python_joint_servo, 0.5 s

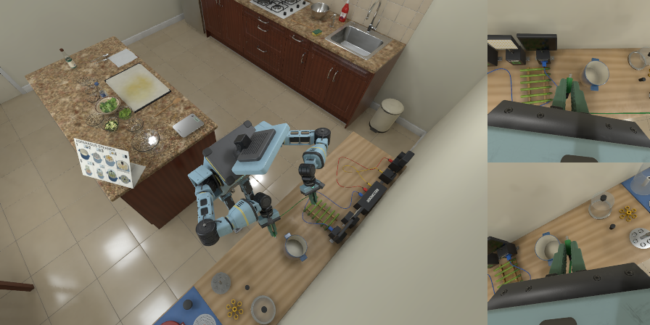R joints 135 34 -97 122 -107 93 101, 487 -140 353, 64 -17 -75, -26 -97 -1, 11. L joints 121 47 -82 120 -106 81 60, 511 160 350, 59 -15 -79, -25 -97 0, 11. Torso joints 470. Base. Camera 655 -470 1643, -40 33 -85, 66 75 -2
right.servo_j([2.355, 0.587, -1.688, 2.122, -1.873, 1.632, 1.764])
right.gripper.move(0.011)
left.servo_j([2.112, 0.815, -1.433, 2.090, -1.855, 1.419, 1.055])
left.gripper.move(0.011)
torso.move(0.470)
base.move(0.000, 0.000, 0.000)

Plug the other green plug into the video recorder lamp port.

right.servo_j([2.355, 0.593, -1.688, 2.126, -1.873, 1.630, 1.763])
right.gripper.move(0.000)
left.servo_j([2.113, 0.810, -1.433, 2.089, -1.855, 1.422, 1.059])
left.gripper.move(0.000)
base.move(-0.005, 0.030, 0.035)
